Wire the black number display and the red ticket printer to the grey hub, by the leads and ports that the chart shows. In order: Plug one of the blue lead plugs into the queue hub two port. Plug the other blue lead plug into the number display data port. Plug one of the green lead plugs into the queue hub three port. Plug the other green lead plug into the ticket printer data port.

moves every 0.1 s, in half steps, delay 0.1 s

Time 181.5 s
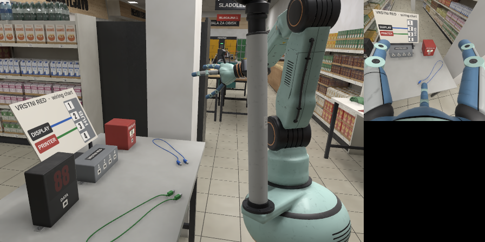C516 R526532539413529540549534581142t500418647i571541647m429541647e589474438

hold
B502499501
B505495505
B511490511
B517486517
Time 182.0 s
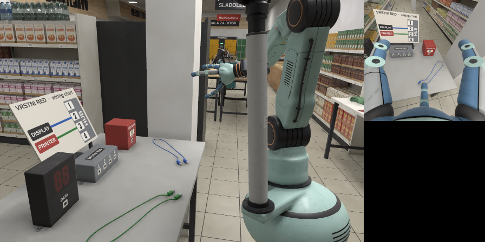C516 R525532539413529540548534581142t500418647i571541647m429541647e589474439

B523482522
B527478525
B532474530
B535471534
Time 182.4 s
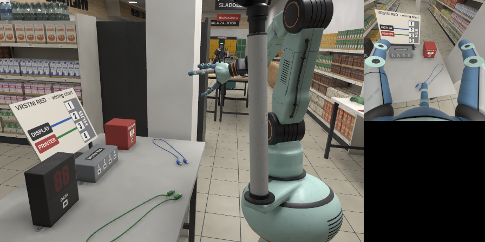C516 R520532549410529534542534584142t500418647i571541647m429541647e591474451

B539468537
B542466539
B543466540
B544465542
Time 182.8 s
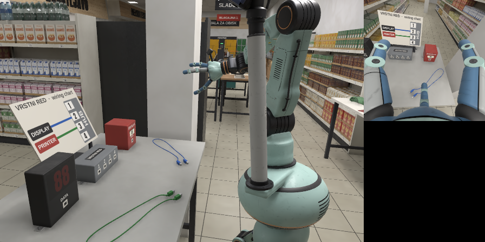C516 R512532563407529523532534588142t500418647i571541647m429541647e593474473

B544464543
B544465542
B544465541
B541467539
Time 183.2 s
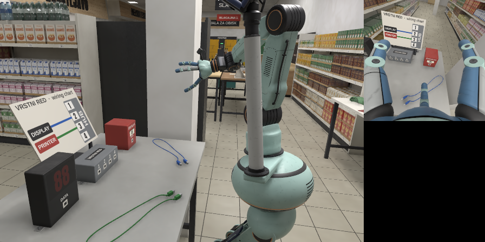C516 R500532577405529511521534592142t500418647i571541647m429541647e592474498

B537470535
B535472533
B531474530
B527478526
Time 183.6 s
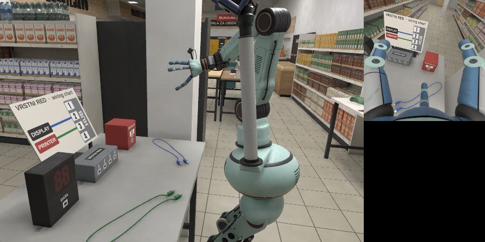C516 R489532588404529501511534593142t500418647i571541647m429541647e589474520

B522482521
B516487515
B510491510
B505495505
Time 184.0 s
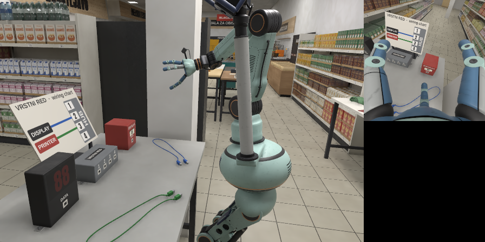C516 R482533594404529495506534594142t500418647i571541647m429541647e585474532

hold
hold
hold
hold
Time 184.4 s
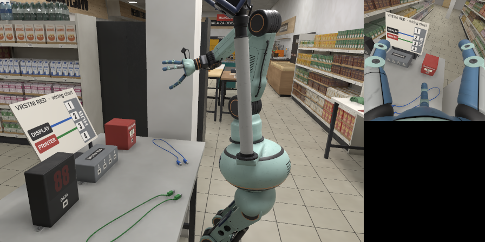C516 R482532594404529495505534594142t500418647i571541647m429541647e585474534

hold
hold
hold
R495506496506498494500t500508500i493496500m507496500
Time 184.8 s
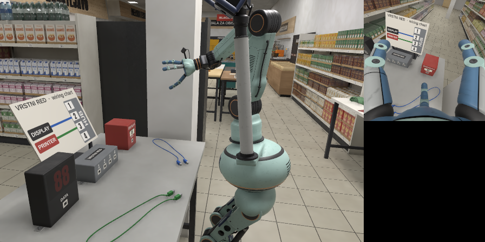C516 R482532594404529495505534594142t500418647i571541647m429541647e585474534

R492518489509496484500t500512500i490494500m510494500
R502550478511494462500t500511500i490495500m510495500
R517578473512494443500t500508499i491495499m509495499
R524570494521502443500t500506500i491495500m509495500
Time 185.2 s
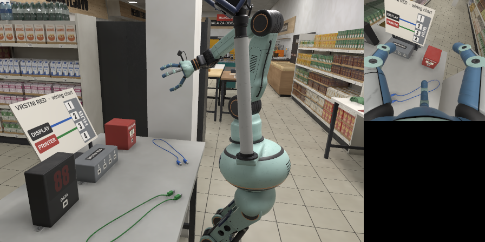C516 R482541591412547494508526596123t500430647i560535647m440535647e588474535

R526552518531508452500t500505500i491494500m509494500
R521536530537508459500t500506500i490494500m510494500
R499516528545502473500t500507500i490494500m510494500
R472498524551494489500t500508500i490494500m510494500
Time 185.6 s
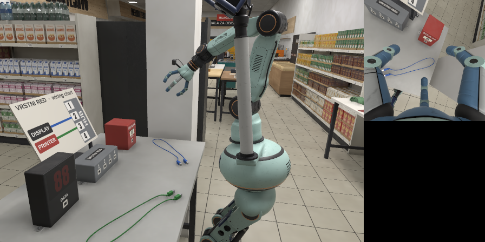C516 R487552595433573513517499599100t500438647i548528647m452528647e594474539

R454494500547482499500t500508500i490494500m510494500
R444504469539472504500t500508500i490494500m510494500
R447516452530466504500t500508500i489494500m511494500
R454524452527464504500t500508500i489494500m511494500
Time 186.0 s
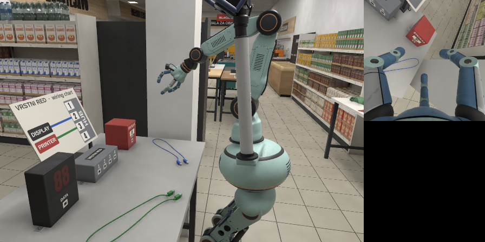C516 R477552592430567525502467595075t500448647i537521647m463521647e594473548

R462530464527466504500t500511500i489494500m511494500
R470532478529470503500t500512500i489494500m511494500
R477532499532474501500t500512500i490494500m510494500
R485536519535476502500t500512500i495497500m505497500
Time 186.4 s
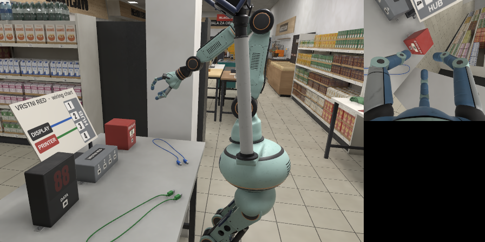C516 R468558586423560521482448583046t500462647i524514647m476514647e587472554

R491536539535478502500t500513500i496498500m504498500
R494536549536478503500t500507500i498499499m502499499
R493534538530472504500t500507497i488493495m512493495
R491534514520462503500t500504500i499500500m501500500
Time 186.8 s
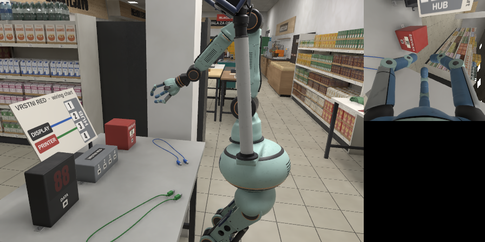C516 R466565595418553522470428562029t500475647i518511647m482511646e576472556

R493534492509454500500t500507498i493496497m507496497
R511542474498450492500t500512495i488493493m512493493
R531552461487448484500t500500501i505502502m496502502
R541556453482446480500i509505504m491505504
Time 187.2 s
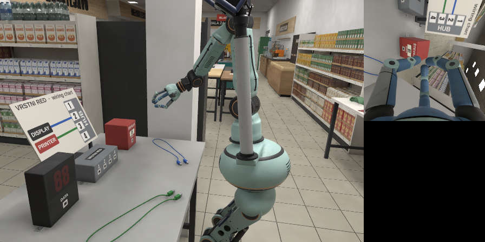C516 R466572592416554500453425547011t500483644i510506643m490506643e565473560

R555560459482440476500
R580568468481432469500
R590566481482430471500t500499500
R583560489484430479500
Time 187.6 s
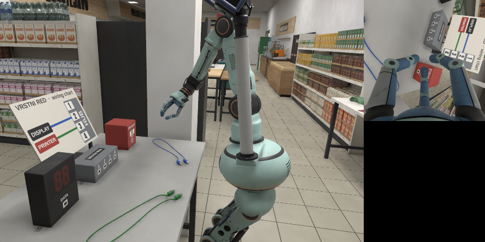C516 R482588582441566454420444523026t500479647i518511647m482511647e555476570

R567558489487434484500
R557564487488434486500
R550574487490432485500
R545584487491432487500
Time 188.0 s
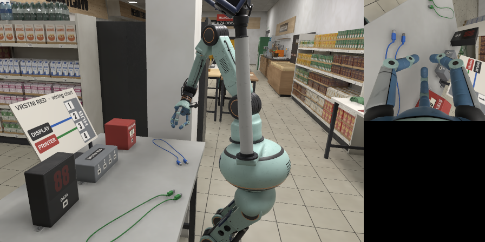C516 R498601578479565427412455486027t500479647i518511647m481511647e541485587

R537590484491442491500
R530592484492456493500
R521584484497474495500
R511572483501488497500
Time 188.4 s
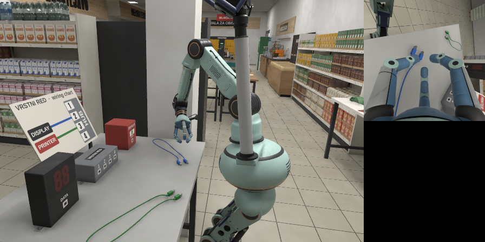C516 R506620575513560421420459456027t500479647i518511647m481511647e524502598

R506554485
R503538489
R503522494
R501510497
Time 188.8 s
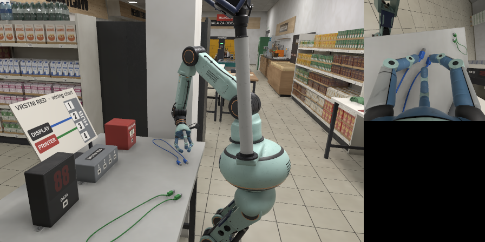C516 R508631572516560421421460454027t500479646i518511647m481511647e517511602

hold
hold
R499500498
R500502487
R497506474
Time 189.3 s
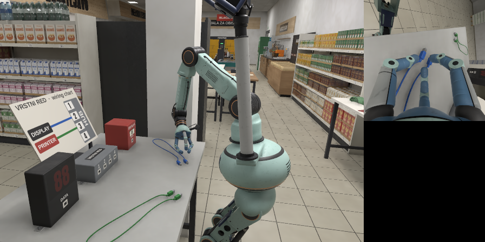C516 R508632572515560422421460454027t500479647i518511647m481511647e517512602

R496512468500502500500
R496516468
R499522473
R501528481501502502500
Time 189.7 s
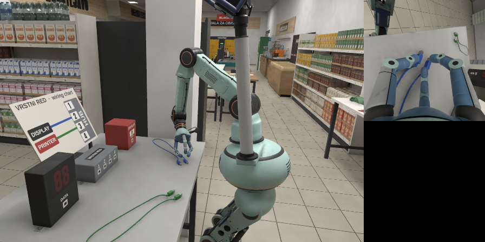C516 R507635565515560421420460454027t500479646i518511647m481511647e514513599

R503526489
R503520494
R503512496
hold
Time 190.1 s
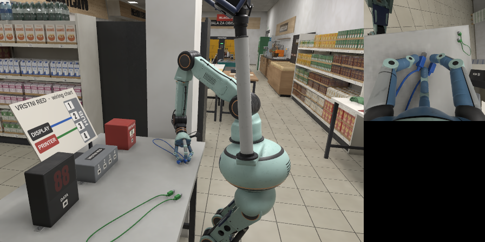C516 R507640563514560421420460455027t500479646i518511647m482511647e511517600

hold
Rt500504500i495497500m504497500
hold
R500502500t500504500i495497500m504497500
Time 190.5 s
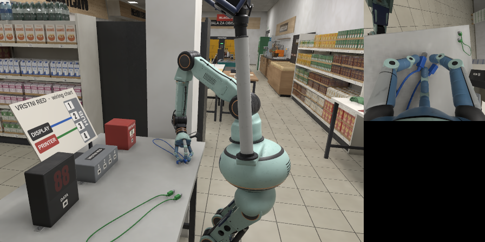C516 R507640563514561422420460455023t500481646i517510647m483510647e511517600

Rt500504501i495497500m505496500
Rt500504501i495497500
Rt500501499i497499499m501499499
Rt500507497i493496496m508494496
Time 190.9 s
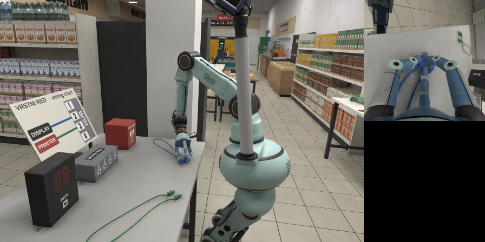C516 R507640563514561422420460455013t500485648i511506647m487508648e511518600

Rt500511495i488493493m514491492
Rt500514493i486491491m517489490
Rt500513494i489494494
R500502500t500511495i492495496m513490493
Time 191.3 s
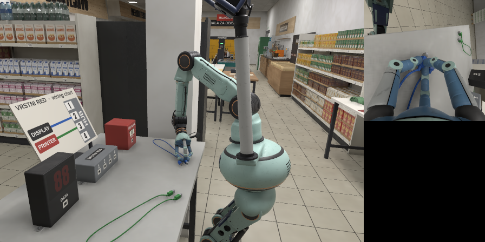C516 R508640563514560422420460455005t500487646i504503643m490508646e511518600

Rt500509496i495497497m510491494
Rt500510495i493496496m512490493
Rt500511494i492495494m514490491
Rt500513494i490494494m515489490
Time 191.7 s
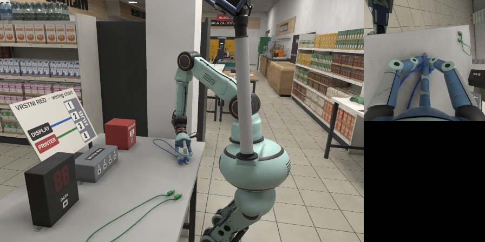C516 R507640563514560421420460455005t500487647i504503644m490508647e511518600

hold
Rt500512494
hold
hold
R500492500499502498500
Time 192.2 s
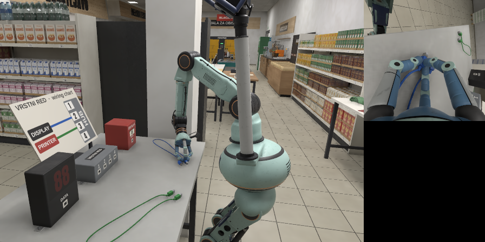C516 R508640563514560421420460455005t500487647i504503644m490509647e511518600

R500478500499504498500
R500466500499510494500t500511495i493495495m513490492
R499456498499518489500t500509496i495497497m510491494
R496450497496528484500
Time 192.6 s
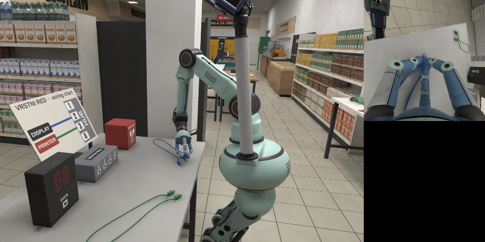C516 R508635563512559420417462460005t500487647i504503644m490509647e513514600

R494448497495538478500
R485448490492544473500
R473452480490544473500
R463462474488544474500t500510495i495496496m511490493
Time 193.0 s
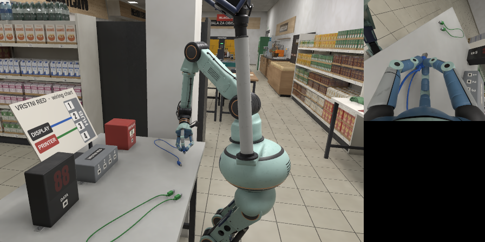C516 R505623561497555417404477488005t500486647i504503644m490509647e520506598

R456474469487544475500t500511494i493495495m513490492
R452482467486544474500t500512494i492495494m514489491
R450486466484544475500t500513494i491494494m515488491
R450490466482544476500
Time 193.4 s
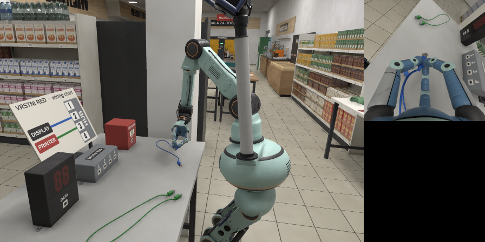C516 R494618554480549415402496521004t500487647i504503644m490509647e521502594

R449492464482544476500
R449494464480544476500
R449498464481542478500
R450500463480542479500
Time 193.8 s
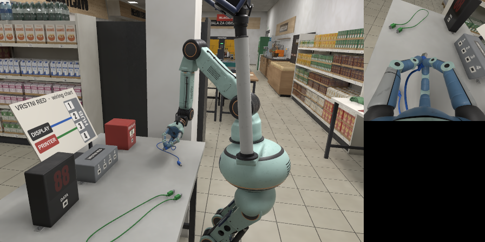C516 R484616547464544418413516547004t500487647i504502644m491508647e517503590

R450500463478542480500t500512493i492496494m514489490
R449500464476542481500
R449502464474540482500
R449504464474540482500
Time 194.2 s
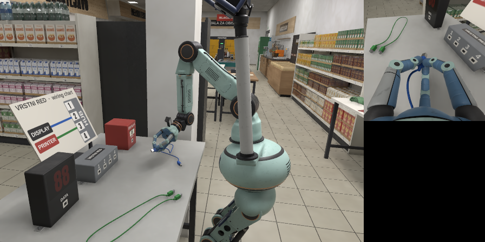C516 R471615538444537426438540567004t500487647i504502643m491509647e512505584

R447506465474540485500
R448506467473540487500
R446508468473540487500
R445512470473538487500
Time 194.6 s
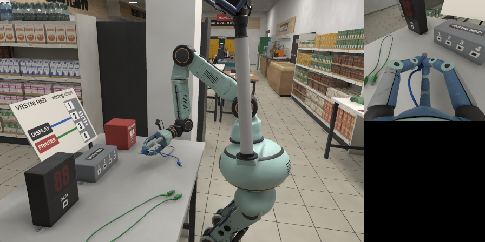C516 R459616531428530438465561571004t500487647i504502643m491509646e504510574

R445516470471538488500
R444520476468538492500t500513494i491495495
R445526482469536494500
R449532489470534496500
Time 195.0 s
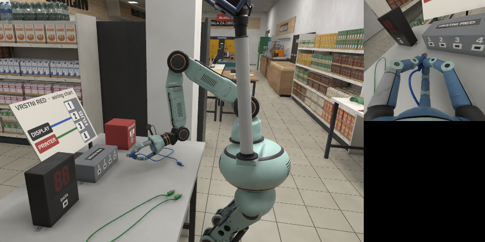C516 R446619526415524453489579561004t500487647i504502643m491509646e498517561

R456534494471532497500
R462534500476528497500
R465532503481522499500
R470526503488516499500
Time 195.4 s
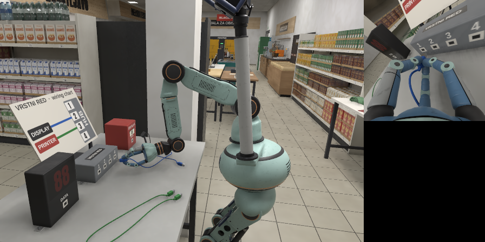C516 R436626526407519468503589545004t500487647i503502644m491509646e492527552

R478522501493510499500
R488512499t500511494i493496495m512489492
R496504500t500510495i494497496m511490493
Ri495497497m510491494
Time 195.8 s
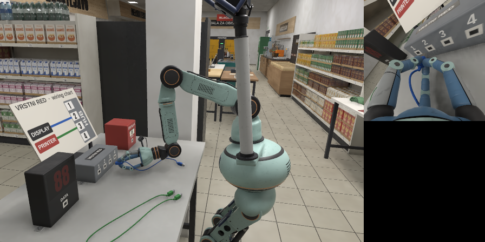C516 R432629527405517473505592540004t500486647i503502644m491509647e490532549

hold
hold
R491504500
R481508503
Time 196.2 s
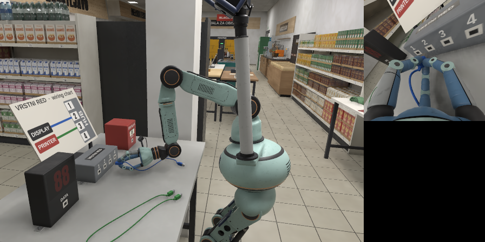C516 R432630527405517473505591540004t500487647i504502644m491509647e490533549

R475510504
R474510503
R477508503498502501500
R481508503
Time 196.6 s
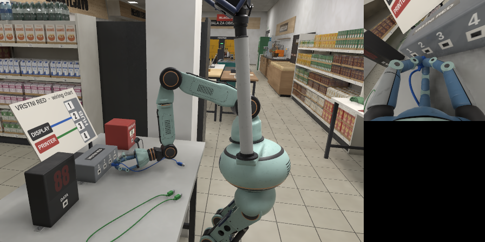C516 R427632527405517473505592540004t500487647i504502644m491509647e489535550

R489506501
hold
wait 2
R497502499500498500500
R495506498498494501500
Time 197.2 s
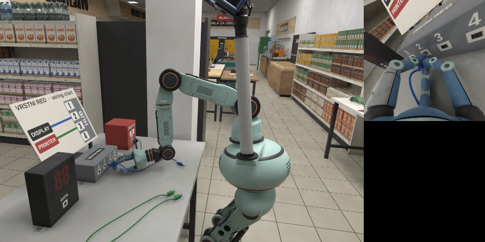C516 R425633528405517473505592539004t500487647i504502644m491509647e488536550

R492506498498492501500
R490506499498494501500
R490504499498496501500
R491502500
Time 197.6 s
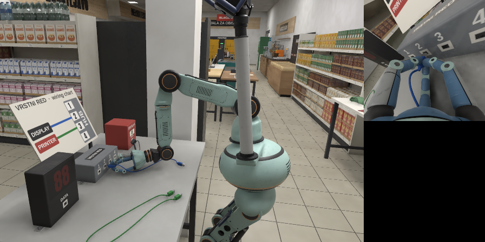C516 R423634527406516469503592539004t500487647i504502644m491509647e488538552

R492500502
R492500502
hold
Rt500511495i494496496m512490492
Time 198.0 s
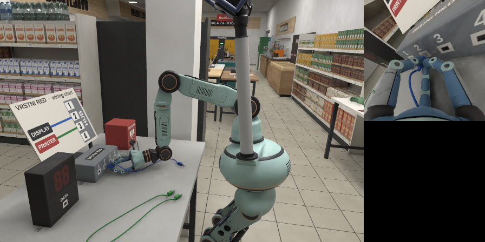C516 R422634527406515468502592538004t500487647i503502644m491509647e488538552

Rt500512494i492495495m513489491
Rt500513494i491495494m515488490
hold
R496500500
R494500501t500513493
R491500500
R489500501
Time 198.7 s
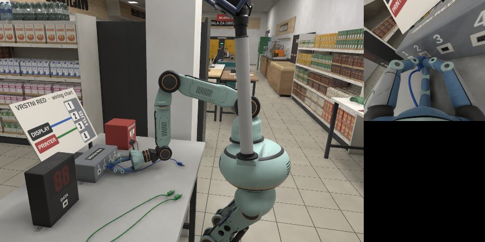C516 R421634527406515468502592538004t500487647i503502643m491509647e488538553

R487500500
R487500500
R491500500
hold
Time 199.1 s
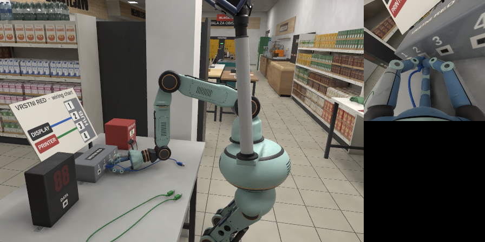C516 R420634528407516468502592538003t500487646i503502643m491509647e488539553

hold
R496500497503502501500t500511495i493495496m513489492
R499500498504502500500t500504497i501500499m505493495
R501500497505504497500t500497500i510505503m496498499
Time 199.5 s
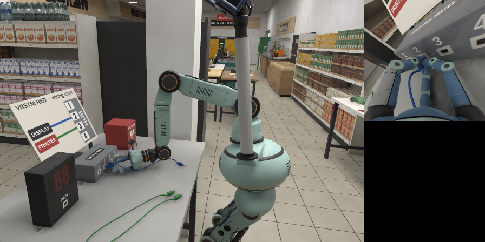C516 R420634528406516469502592539004t500487647i503502643m492510647e488538553

R501500497507504496500t500495500i513507503m493500500
R504498495509504495500t500495500i512507503m492500500
R506498494510504497500t500496500i506503501m493500500
R509500495t500499500i502501501m496500500
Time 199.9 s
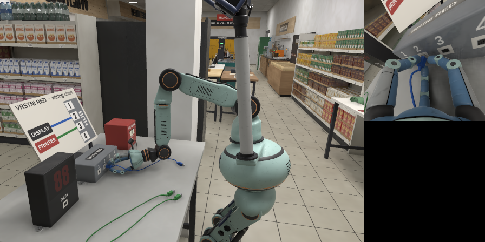C516 R421634527406520473506589544020t500482646i515509646m485510646e488536551

R512502496
R511500494
R509498495m501500500
R505500497m502500500
